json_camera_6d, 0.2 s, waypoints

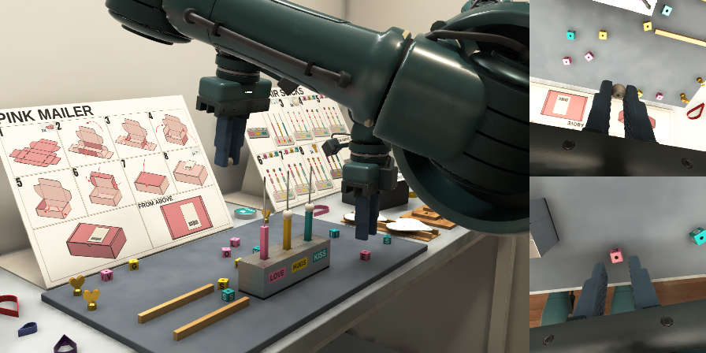R 173 91 987, -1 98 22, 56 -18 81, 25. L -57 -30 883, -14 93 33, -64 17 -75, 14. Base. Camera 370, 1 -98 -22
{"right": {"position": [0.173, 0.091, 0.987], "rotation": [-0.830, -0.126, 0.543, 0.557, -0.178, 0.811], "gripper": 0.025}, "left": {"position": [-0.057, -0.030, 0.883], "rotation": [0.755, 0.319, -0.572, -0.639, 0.166, -0.751], "gripper": 0.014}, "base": [0.000, 0.000, 0.000]}

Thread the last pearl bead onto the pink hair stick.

{"right": {"position": [0.172, 0.091, 0.987], "rotation": [-0.831, -0.126, 0.542, 0.557, -0.178, 0.811], "gripper": 0.025}, "left": {"position": [-0.023, -0.042, 0.846], "rotation": [0.756, 0.321, -0.570, -0.638, 0.170, -0.751], "gripper": 0.010}, "base": [-0.001, 0.000, 0.000]}
